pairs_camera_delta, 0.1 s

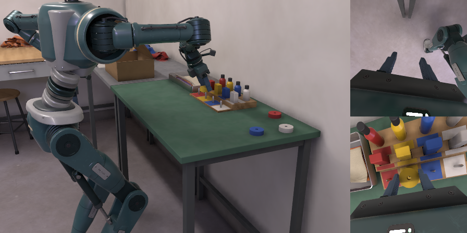R 138 -132 1720, 40 79 47, 38 32 -87, 49. L -492 -53 1935, 10 93 35, 26 32 -91, 60. Base. Camera 1305, -1 -94 -34

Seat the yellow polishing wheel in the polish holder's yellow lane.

R: position x=+1 y=+1 z=+1 grip=-5 | L: position x=+0 y=+0 z=+0 | base forward=+0 left=+0 turn_left=+0.0
